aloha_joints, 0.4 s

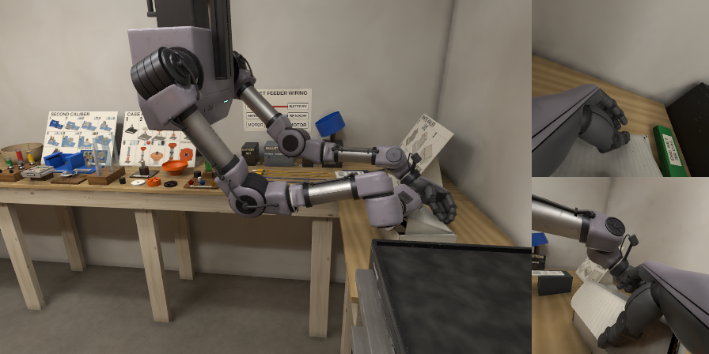R joints 26 -8 77 61 -71 -42, 592 18 114, -1 70 -72, 64 56 53, 81, tips 17 -4 125, 24 89 126, 5 94 125, -15 91 121, -37 90 109. L joints 41 -13 50 19 -43 44, 733 18 91, 18 -82 -55, -90 -36 24, 11, tips 15 -34 124, 22 -60 125, 5 -60 126, -12 -60 122, -32 -64 110. Torso joints 633. Base. Camera 442 -911 535, -22 91 -35, 97 23 -2
[0.716, -0.233, 0.868, 0.325, -0.750, 0.769, 0.11, 0.015, -0.034, 0.124, 0.022, -0.060, 0.125, 0.005, -0.060, 0.126, -0.012, -0.060, 0.122, -0.032, -0.064, 0.110, 0.459, -0.141, 1.349, 1.073, -1.236, -0.727, 0.84, 0.017, -0.004, 0.125, 0.024, 0.089, 0.126, 0.005, 0.094, 0.125, -0.015, 0.091, 0.121, -0.037, 0.090, 0.109, 0.633, 0.000, 0.000, 0.000]

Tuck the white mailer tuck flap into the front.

[0.710, -0.236, 0.874, 0.317, -0.755, 0.782, 0.11, 0.015, -0.034, 0.124, 0.022, -0.060, 0.125, 0.005, -0.060, 0.126, -0.012, -0.059, 0.121, -0.030, -0.056, 0.108, 0.609, -0.153, 1.186, 0.980, -1.320, -0.573, 0.42, 0.017, 0.029, 0.124, 0.024, 0.077, 0.125, 0.005, 0.086, 0.124, -0.015, 0.088, 0.121, -0.037, 0.087, 0.109, 0.633, 0.000, 0.000, 0.000]
